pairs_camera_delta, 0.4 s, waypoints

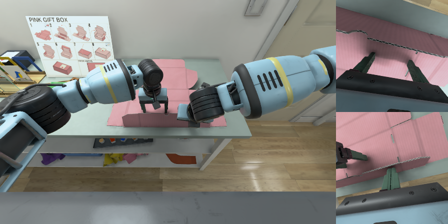R 83 26 513, -5 21 98, 99 11 2, 0. L -60 -8 596, 0 60 80, -100 1 -1, 90. Base. Head 0 53. Camera 1286, 0 -60 -80

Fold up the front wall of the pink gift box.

R: position x=+2 y=-7 z=+35 rotation rx=-4.6 ry=-4.5 rz=-1.4 grip=+5 | L: position x=-1 y=+8 z=+9 rotation rx=-0.4 ry=+0.4 rz=+0.1 | base forward=+0 left=+0 turn_left=+0.0
